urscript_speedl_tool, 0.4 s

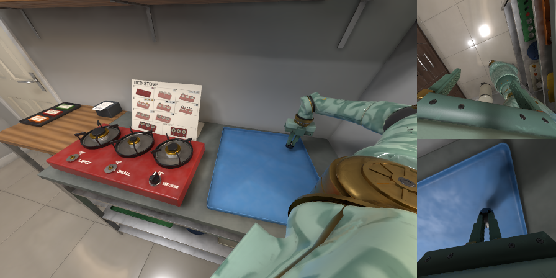R 414 460 521, 0 100 1, 94 0 -33, 11. L -457 235 -96, 0 100 0, 76 0 65, 110. Base. Head -41 40. Camera 519, 0 64 77, 100 0 0

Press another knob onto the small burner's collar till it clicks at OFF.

speedl(in_tool([-0.081, -0.112, -0.063, 0.00, -0.01, -0.52]), a=5) # right
rq_move(255) # right
speedl(in_tool([0.000, 0.000, 0.000, 0.00, 0.00, 0.00]), a=5) # left
rq_move(0) # left
set_base([0.000, 0.000, 0.000])
set_head([0.00, 0.00])
